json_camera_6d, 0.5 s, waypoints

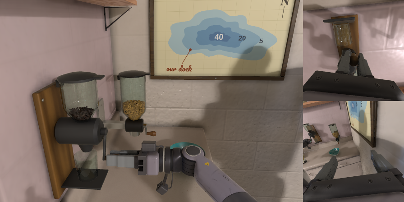R 801 -130 998, -95 10 30, 26 -32 91, 94. L -102 151 582, -100 -1 8, -8 8 -99, 24. Camera 1494, -1 -94 -34
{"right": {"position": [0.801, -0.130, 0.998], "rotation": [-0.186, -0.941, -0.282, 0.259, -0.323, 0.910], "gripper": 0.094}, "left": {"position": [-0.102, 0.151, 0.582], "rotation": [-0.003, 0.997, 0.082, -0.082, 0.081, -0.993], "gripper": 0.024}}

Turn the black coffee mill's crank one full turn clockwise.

{"right": {"position": [0.801, -0.130, 0.997], "rotation": [-0.185, -0.941, -0.283, 0.259, -0.324, 0.910], "gripper": 0.094}, "left": {"position": [-0.107, 0.108, 0.524], "rotation": [-0.069, 0.735, -0.674, -0.055, -0.678, -0.733], "gripper": 0.000}}
